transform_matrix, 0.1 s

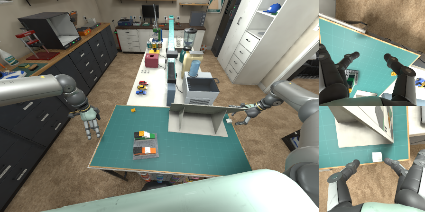R 473 -618 77, 11 40 -91, 97 -26 0, 60, tips 0 -39 145, 23 102 129, 0 38 146, -23 102 129. L 541 317 141, 0 0 -100, 100 6 0, 60, tips 0 39 145, 23 -103 129, 0 -39 147, -23 -100 131. Base. Camera 134 -14 717, 64 -10 -76, -15 -99 0
right matrix: 0.232 0.966 0.111 0.473 0.880 -0.257 0.400 -0.618 0.415 0.005 -0.910 0.077; gripper: 0.060; thumb: 0.000 -0.039 0.145; index: 0.023 0.102 0.129; middle: 0.000 0.038 0.146; ring: -0.023 0.102 0.129
left matrix: -0.065 0.998 0.002 0.541 0.998 0.065 -0.005 0.317 -0.005 0.002 -1.000 0.141; gripper: 0.060; thumb: 0.000 0.039 0.145; index: 0.023 -0.103 0.129; middle: 0.000 -0.039 0.147; ring: -0.023 -0.100 0.131
base: 0.000 0.000 0.000

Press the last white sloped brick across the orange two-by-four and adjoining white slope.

right matrix: 0.235 0.966 0.108 0.482 0.882 -0.259 0.395 -0.620 0.409 0.002 -0.913 0.063; thumb: 0.000 -0.040 0.145; index: 0.023 0.102 0.130
left matrix: -0.065 0.998 0.002 0.540 0.998 0.065 -0.005 0.317 -0.005 0.001 -1.000 0.140; thumb: 0.000 0.040 0.145; index: 0.023 -0.102 0.129; middle: 0.000 -0.038 0.147; ring: -0.023 -0.103 0.128
